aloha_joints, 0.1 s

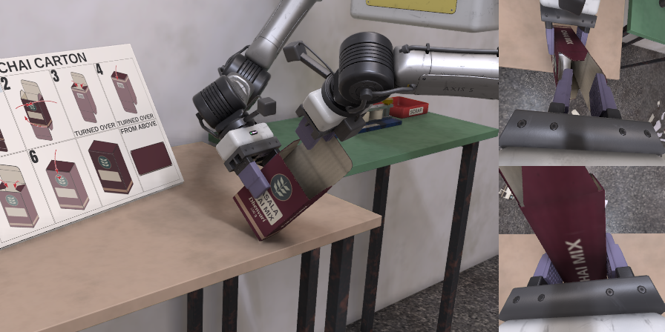R joints 31 14 -44 86 69 -70 124, 492 27 901, -5 74 -68, 100 6 0, 53. L joints 57 41 -68 94 108 -71 128, 493 116 1010, -26 -67 -70, -96 14 22, 27. Torso joints 439. Base. Camera 1259 744 1277, -67 -67 -31, -72 70 4
[0.996, 0.708, -1.194, 1.637, 1.884, -1.242, 2.236, 0.29, 0.535, 0.251, -0.773, 1.506, 1.203, -1.222, 2.170, 0.56, 0.439, 0.000, 0.000, 0.000]

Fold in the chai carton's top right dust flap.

[1.093, 0.578, -1.260, 1.586, 1.845, -1.346, 2.387, 0.08, 0.485, 0.267, -0.704, 1.484, 1.332, -1.185, 2.039, 0.54, 0.439, 0.000, 0.000, 0.000]
